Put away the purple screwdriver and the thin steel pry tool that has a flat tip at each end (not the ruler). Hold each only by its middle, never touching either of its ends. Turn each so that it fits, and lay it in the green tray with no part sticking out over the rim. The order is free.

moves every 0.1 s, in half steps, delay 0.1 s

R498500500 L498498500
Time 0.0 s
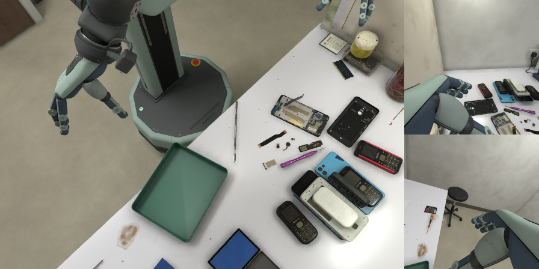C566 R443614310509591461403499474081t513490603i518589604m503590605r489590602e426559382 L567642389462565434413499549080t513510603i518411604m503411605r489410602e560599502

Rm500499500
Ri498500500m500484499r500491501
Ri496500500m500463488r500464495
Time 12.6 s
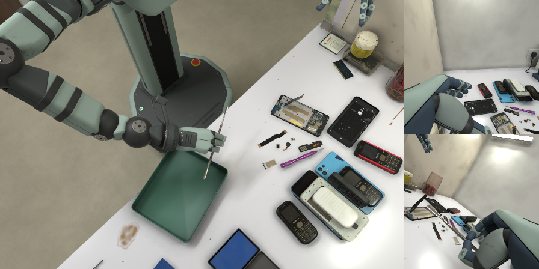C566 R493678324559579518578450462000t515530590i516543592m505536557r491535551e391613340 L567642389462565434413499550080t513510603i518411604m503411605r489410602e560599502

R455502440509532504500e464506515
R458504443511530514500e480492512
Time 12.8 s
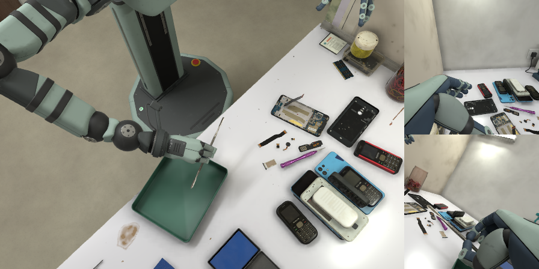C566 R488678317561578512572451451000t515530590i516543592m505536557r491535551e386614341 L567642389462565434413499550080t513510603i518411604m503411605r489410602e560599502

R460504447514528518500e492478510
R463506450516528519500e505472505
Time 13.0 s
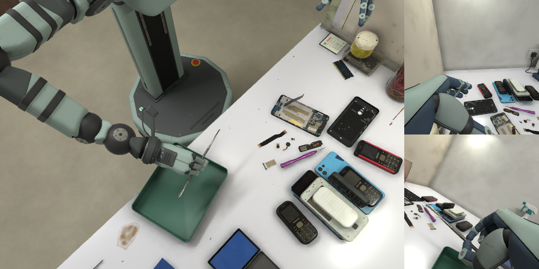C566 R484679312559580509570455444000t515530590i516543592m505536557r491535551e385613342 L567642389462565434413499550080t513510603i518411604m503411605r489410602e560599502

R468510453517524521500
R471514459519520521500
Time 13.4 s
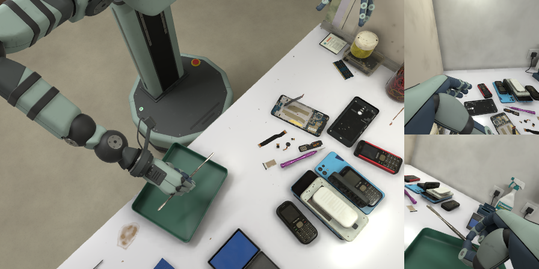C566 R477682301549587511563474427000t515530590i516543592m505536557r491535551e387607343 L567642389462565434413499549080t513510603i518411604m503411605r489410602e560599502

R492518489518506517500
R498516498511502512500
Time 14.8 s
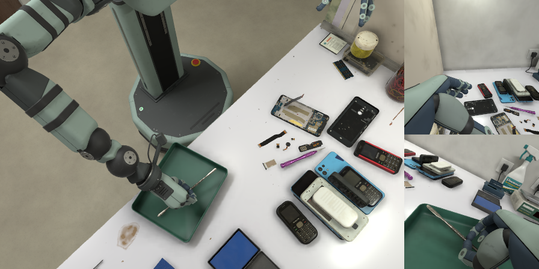C566 R476698299537590521561492421000t515530590i516543592m505536557r491535551e400609337 L567642389462565434413499549080t513510603i518411604m503411605r489410602e560599502

R498518502i500499500
R498508502t500501500
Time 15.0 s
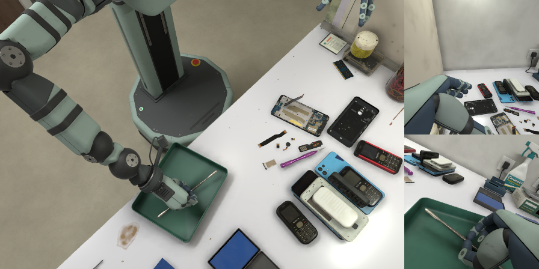C566 R477700299537590520561492421000t515530590i516543592m505536557r491535551e401610336 L567642389462565434413499549080t513510603i518411604m503411605r489410602e560599502

Rt500499500i500500499
Ri500501500
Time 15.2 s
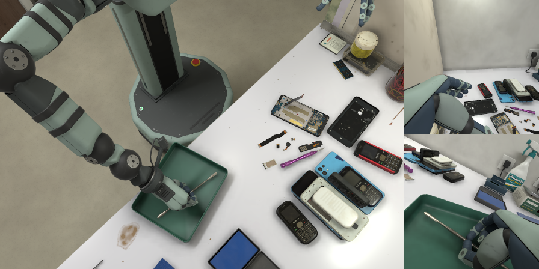C566 R477701299538590520561492421000t515530591i516543592m505536557r491535551e401611336 L567642389462565434413499549080t513510603i518411604m503411605r489410602e560599502

Rt500498500
Ri500502500
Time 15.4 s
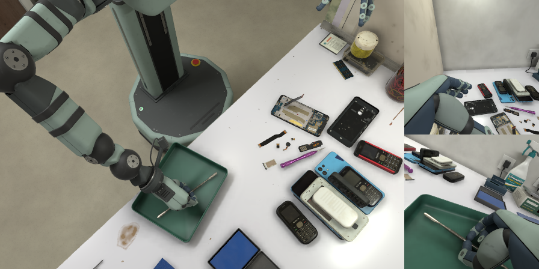C566 R477701299538590520561492421000t515529591i516543592m505536557r491535551e401611336 L567642389462565434413499549080t513510603i518411604m503411605r489410602e560599502

Rt500496500i499506500m500500501r500500501
Rt500493500i499510500m500500502r500499503
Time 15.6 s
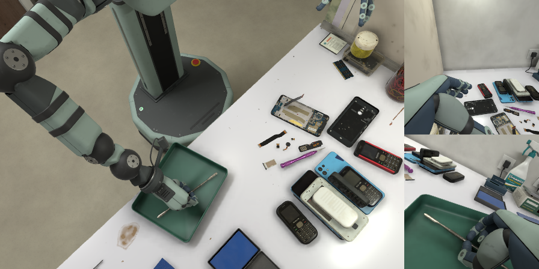C566 R477701299538590520561492421000t515528591i516545592m505536558r491535551e401611336 L567642389462565434413499549080t513510603i518411604m503411605r489410602e560599502

Ri499509500m500499503r500499504
Rt499497500
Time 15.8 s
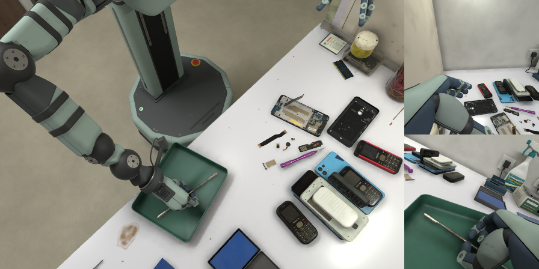C566 R477701299538590520561492421007t515524591i515551592m505536559r491534553e401611336 L567642389462565434413499549080t513510603i518411604m503411605r489410602e560599502

Rt499500500m500500502
Rt500501500m500501502
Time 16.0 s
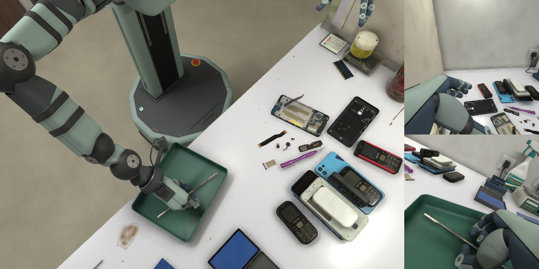C566 R477701299538590520561492421010t515522591i515554592m505536560r491534554e401611336 L567642389462565434413499549080t513510603i518411604m503411605r489410602e560599502

Rt500501500r500500501
hold
Rt500501500
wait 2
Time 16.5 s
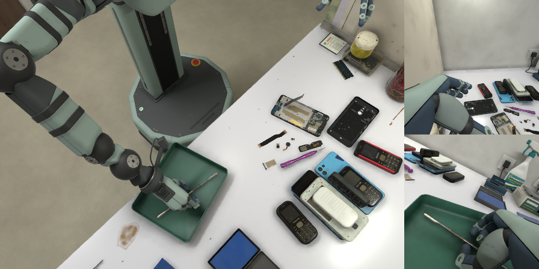C566 R477701299538590520561492421009t514524591i515555592m505536562r491534556e401611336 L567642389462565434413499549080t513510603i518411604m503411605r489410602e560599502

R499498504
R499496504
hold
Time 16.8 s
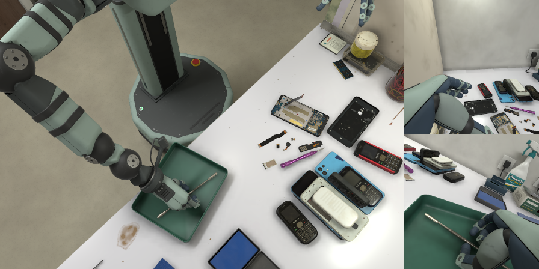C566 R477701300538590520561492422009t514524591i515555592m505536562r491534556e401611336 L567642389462565434413499549080t513510603i518411604m503411605r489410602e560599502

hold
hold
R498478502t500498500i500502500
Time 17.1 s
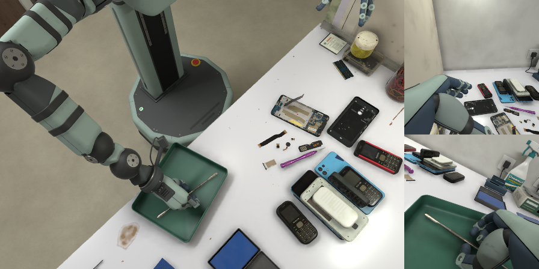C566 R477701300538590520561492421009t514524591i515555592m505536562r491534556e401610336 L567642389462565434413499549080t513510603i518411604m503411605r489410602e560599502

R500456502
R509430504497500496500
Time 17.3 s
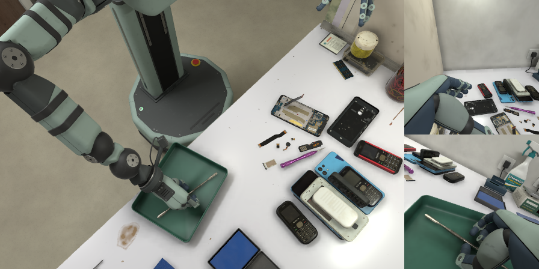C566 R477698299538590520561492421011t514523591i515556592m505537562r491534556e399608338 L567642389462565434413499549080t513510603i518411604m503411605r489410602e560599502

R522418510493502493500e481466518
R548432517485506487500e498480509
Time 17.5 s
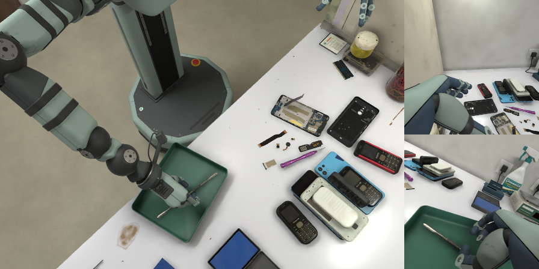C566 R478690300539590519561490421012t514522591i515557592m505537562r491534556e397604340 L567642389462565434413499550080t513510603i518411604m503411605r489410602e560599502

R572460524478510480500e523500493
R586478529473512479500e545510482
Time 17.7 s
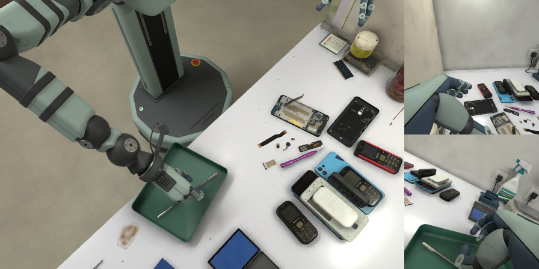C566 R482684301543589514559484421012t514522591i515557592m505537562r491534556e397603340 L567642389462565434413499549080t513510603i518411604m503411605r489410602e560599502

R588484529473512479500
R592486530475512479500
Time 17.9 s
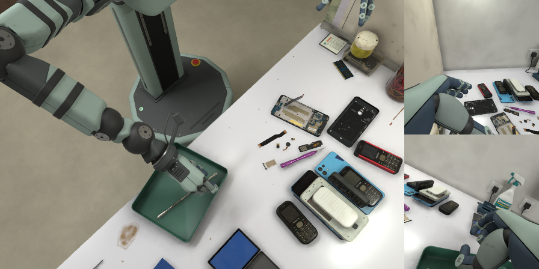C566 R492682304550586503554471421012t514522591i515557592m505537562r491534556e401604338 L567642389462565434413499549080t513510603i518411604m503411605r489410602e560599502

R596490531480512482500
R601496532487512488500
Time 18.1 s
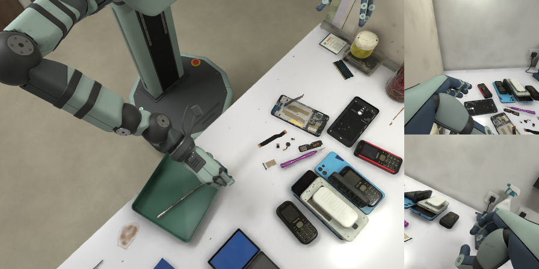C566 R503680306557582493548460422012t514522591i515557592m505537562r491534556e410606336 L567642389462565434413499549080t513510603i518411604m503411605r489410602e560599502

R603500532493512493500
R603504532502512500500e599518506
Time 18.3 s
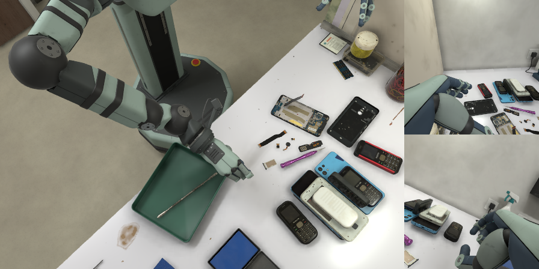C566 R517680310560578485541453422012t514522591i515557592m505537562r491534556e428607335 L567642389462565434413499549080t513510603i518411604m503411605r489410602e560599502

R600508530511510504500
R595514527516510509500
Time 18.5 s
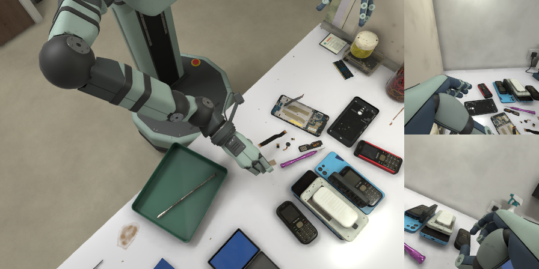C566 R526680313560578484538454420012t514522591i515557592m505537562r491534556e433608335 L567642389462565434413499549080t513510603i518411604m503411605r489410602e560599502

R591524526519510514500
R576544523520510518500
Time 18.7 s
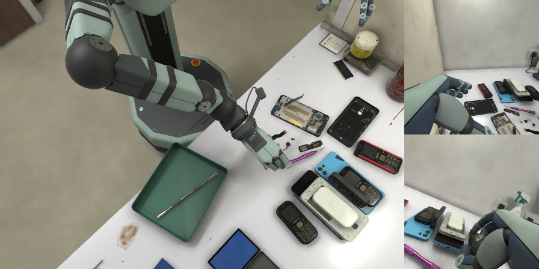C566 R539683316556582487537462415012t514522591i515557592m505537562r491534556e448613339 L567642389462565434413499549080t513510603i518411604m503411605r489410602e560599502

R557558519519506521500
R533554512514502518500
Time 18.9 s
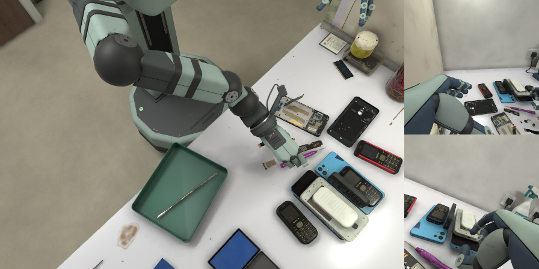C566 R547689319549587492536472411012t514522591i515557592m505537562r491534556e457617342 L568642389462565434413499549080t513510603i518411604m503411605r489410602e560599502

R513538503507502513500
R502520500
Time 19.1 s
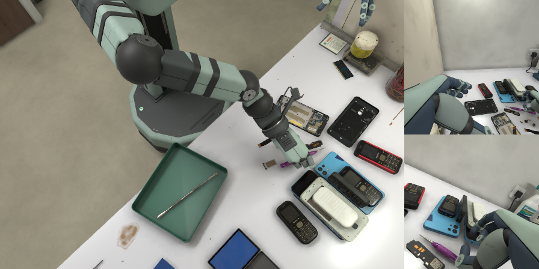C566 R550694320545589496537477410012t514522591i515557592m505537562r491534556e460619344 L568642389462565434413499549080t513510603i518411604m503411605r489410602e560599502

hold
hold
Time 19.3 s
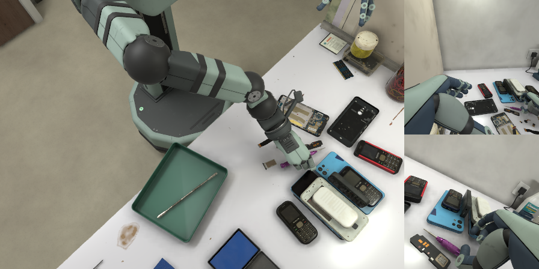C566 R551696320542591496537479409012t514522591i515557592m505537562r491534556e462621345 L567642389462565434413499549080t513510603i518411604m503411605r489410602e560599502

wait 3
R496498499
hold
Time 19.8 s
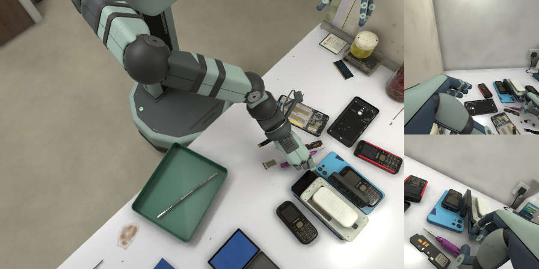C566 R551696320542591496537479409012t514522591i515557592m505537562r491534556e462621345 L567642389462565434413499549080t513510603i518411604m503411605r489410602e560599502

hold
hold
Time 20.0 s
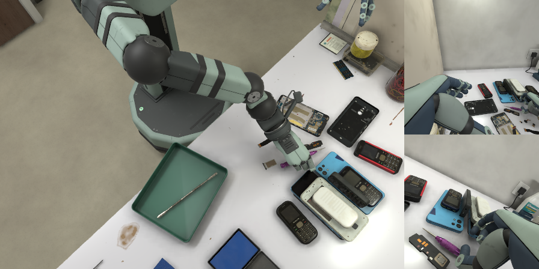C566 R550696320542591496537479409012t514522591i515557592m505537562r491534556e462621345 L567642389462565434413499549080t513510603i518411604m503411605r489410602e560599502

R496500501
R495502503
R493504506502500500500
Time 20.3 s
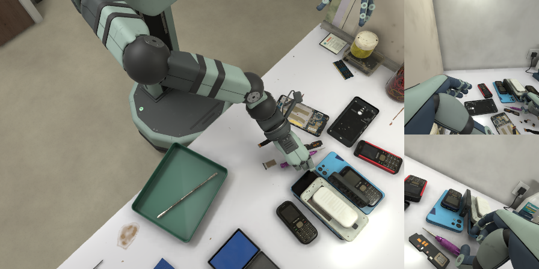C566 R550696320542591496537479409012t514522591i515557592m505537562r491534556e462621345 L567642389462565434413499549080t513510603i518411604m503411605r489410602e560599502

R493506507
R495506507
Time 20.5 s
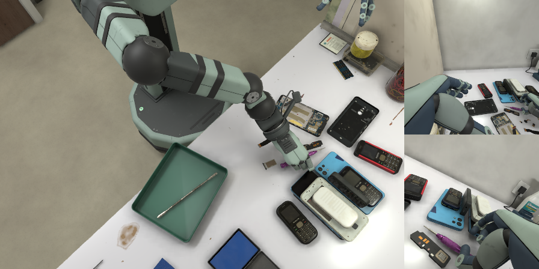C566 R550697321542591497537480409012t514522591i515557592m505537562r491534556e461621344 L567642389462565434413499549080t513510603i518411604m503411605r489410602e560599502

R495504505
R496506503
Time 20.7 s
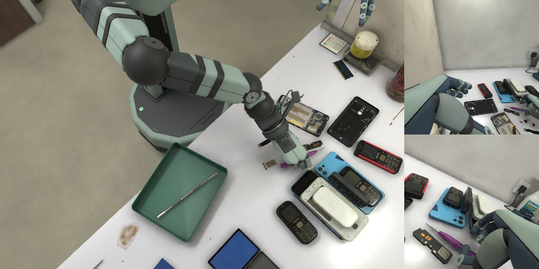C566 R549698321542591497537480409012t514522591i515557592m505537562r491534556e461621344 L567642389462565434413499549080t513510603i518411604m503411605r489410602e560599502

R496508501
R498508500
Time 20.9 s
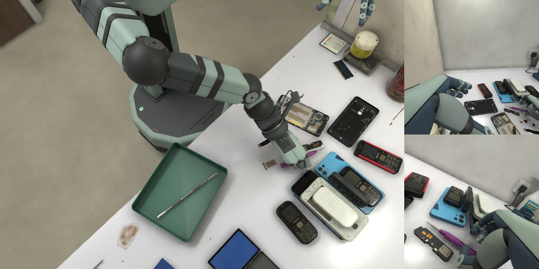C566 R549699321542591497537480409012t514522591i515557592m505537562r491534556e461621344 L567642389462565434413499549080t513510603i518411604m503411605r489410602e560599502

R498508500
R496510501
